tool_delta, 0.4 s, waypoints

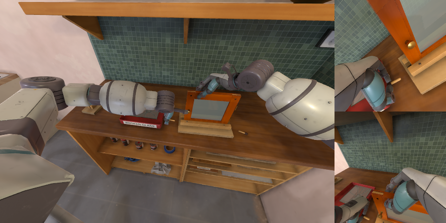R 170 366 520, -57 82 8, 13 0 99, 13, tips 23 39 153, 37 73 155, 6 74 154. L 0 561 515, -11 99 -4, -11 -5 -99, 1, tips 24 -42 133, 27 -71 135, 9 -56 79. Base. Head 22 43. Camera 605, 0 69 73, 100 0 0

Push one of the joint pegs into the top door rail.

R502499500500500499487t503535486i492474489m501490495 L495515466483514477499t501491496i501509496m500500500 B500500500
